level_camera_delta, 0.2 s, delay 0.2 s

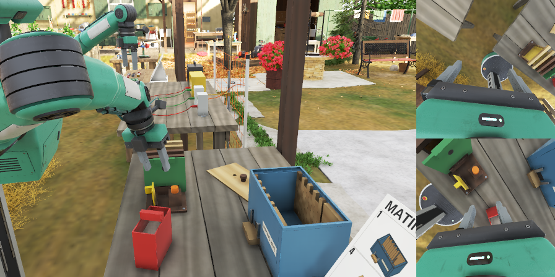R -144 384 811, 21 96 17, 93 -14 -35, 49. L -338 195 1426, 0 100 0, 54 0 -84, 110. Base. Camera 576, 0 35 94, 100 1 0

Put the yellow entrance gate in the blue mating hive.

R489513528507535499490 L500500500 B500500500
